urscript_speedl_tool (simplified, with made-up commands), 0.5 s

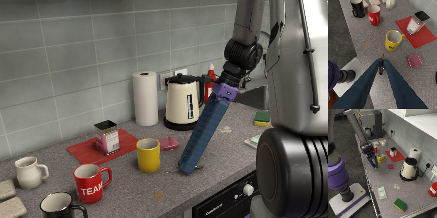R 61 550 850, -42 91 -5, -12 0 99, 3. Camera 1489, -1 38 93, 100 3 0

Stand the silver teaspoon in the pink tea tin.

speedl(in_tool([0.012, 0.002, -0.053, 0.02, -0.07, -0.16]), a=5)
rq_move(255)
